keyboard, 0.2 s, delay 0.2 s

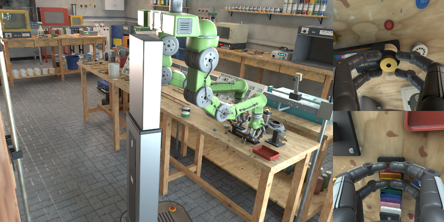R 560 735 1474, 11 99 9, -81 14 -56, 3, tips 18 -10 130, 18 9 130, -18 10 131, -18 -9 130. L 467 703 1602, 0 100 0, -41 0 91, 22, tips 19 19 131, 18 -19 131, -18 -19 130, -18 19 130. Base. Camera 1574, 2 37 93, 100 -5 0

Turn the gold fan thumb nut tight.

R> x1 L> f3 q21 x7 thumb 0 -1 -2 index 0 3 -3 middle 0 4 -2 ring 0 -3 -2
